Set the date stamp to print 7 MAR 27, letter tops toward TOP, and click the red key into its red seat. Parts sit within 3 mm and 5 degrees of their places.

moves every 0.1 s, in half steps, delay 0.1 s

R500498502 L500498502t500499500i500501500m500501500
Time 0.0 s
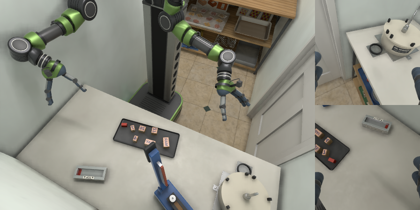C557 R400657370530579447410505457126t500425646i512574647m488574647e411610466 L589670359543556429418492444126t500575645i512426647m488426647e518624466

R508492496498498500500 L498498508502500502500t500491500i500509500m500509500
R520484486496494502500 L492500518506500504500t500488500i500512500m500512500
R538472472494490502500 L488502528512500508500t500489500i500511500m500511500
R554462462494486504500 L486504532518500512500t500489500i500511500m500511500
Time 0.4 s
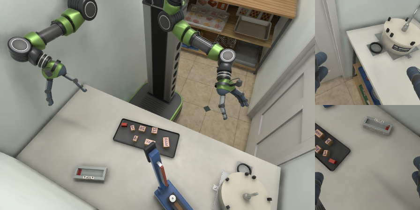C557 R402655368530579447411504455126t500425646i512574647m488574647e412610466 L589670360542558430418492444113t500566646i512436647m488436647e517624466

R570452451492484504500 L484504532526500516500t500489500i500511500m500511500
R584444445490482504500 L484506534534500520500t500489500i500511500m500511500
R598436441488478504500 L484508536540500524500t500489500i500511500m500511500
R612428441486476504500 L482510540544500528500t500489500i500511500m500511500
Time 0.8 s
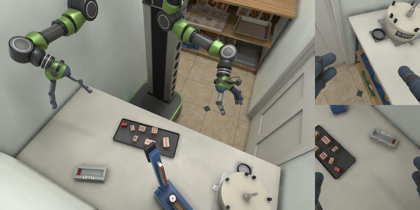C557 R412648360533577446415500447126t500425646i512574647m488574647e414608461 L586671365537571439418494443088t500553646i512448647m488448647e516624467

R624422441484474506500 L480514544550500530500t500489500i500511500m500511500
R636416443484472504500 L476518550552500532500t500489500i500511500m500511500
R646412447484472504500 L474524558548500528500t500489500i500512500m500512500
R656408453482470502500 L470530566538498524500t500488500i500512500m500512500
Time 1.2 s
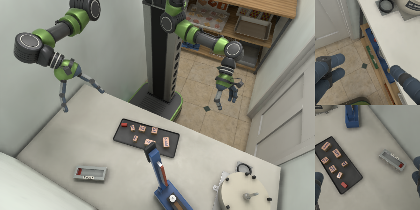C557 R432636350539574445424492436126t500425646i512574647m488574647e420604453 L582674372524589461419496442062t500540646i512461647m488461647e520625464

R662406461482470502500 L467534570526498516500t500491498i500507499m500507499
R668404469482470502500 L463536574516500510500t500497500i500503500m500503500
R670402479482470502500 L461538576t500492498i500506499m500506499
R670402489482470500500 L461538576t500484496i500513497m500513497
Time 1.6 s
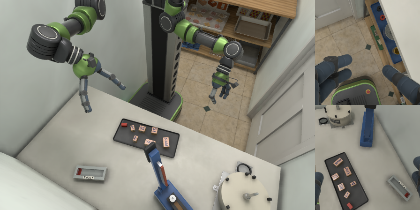C557 R459621343546570446436484425126t500425646i512574647m488574647e429598445 L577680384516595475419498441044t500531645i512470647m488470647e518624465

R666404499482470498500 L461538576502500498500t500495499i500504499m500504499
R662408507484470498500 L461538574t500505502i500497501m500497501
R654412513484472498500 L461536572t500510503
R646416519484474498500 L463534570
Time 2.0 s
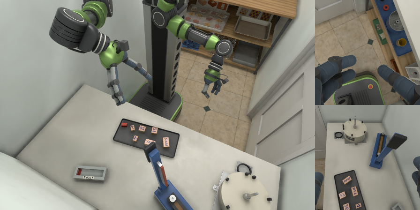C557 R485606342555565448449477417126t500425646i512574647m488574647e440593439 L571686396516596476419499441034t500526645i512474646m488474646e509622471

R632424523486478498500 L464528566
R620430525488480498500 L466524562502500498500
R602440527490482498500 L470518556
R584448525492486496500 L474512550
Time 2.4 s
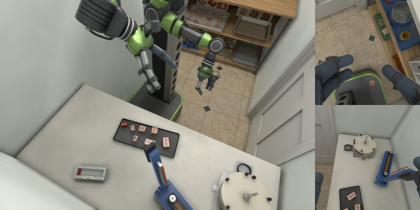C557 R507594344562561450459471414126t500425646i512574647m488574647e450588436 L565691406517596476419499441041t500530646i512471647m488471647e499618473

R558464520494490498500 L478508542
R532478514496494498500 L482504534
L486502524
hold
